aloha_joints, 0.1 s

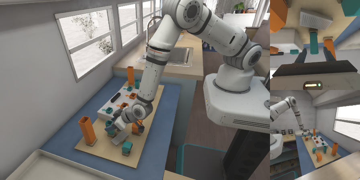R joints -39 55 109 54 -39 -18, 616 297 97, 77 -4 -63, 4 100 -1, 59. Torso joints 610. Camera 315 735 628, 28 -79 -55, -95 -30 -6
[-0.673, 0.952, 1.898, 0.940, -0.687, -0.317, 0.53, 0.610]

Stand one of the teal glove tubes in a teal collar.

[-0.659, 1.013, 1.849, 0.912, -0.691, -0.298, 0.39, 0.611]
